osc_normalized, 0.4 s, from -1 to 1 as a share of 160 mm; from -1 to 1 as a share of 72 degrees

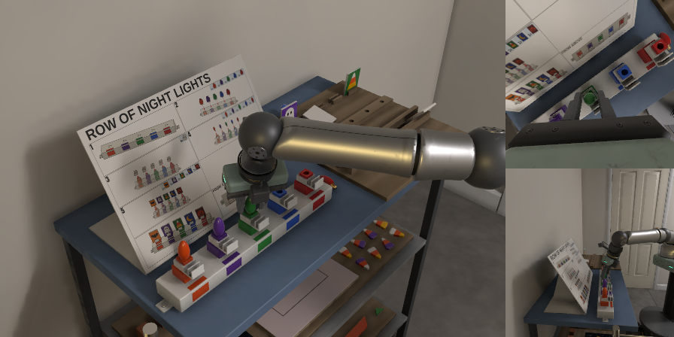R 762 195 960, 18 -29 -94, -84 -54 0, 30. Base. Camera 493 1015 1703, 24 -76 -61, -95 -30 0

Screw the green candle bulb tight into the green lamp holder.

[0.001, -0.006, 0.004, 0.001, 0.001, 0.367, 0.45, 0.000, 0.000, 0.000]
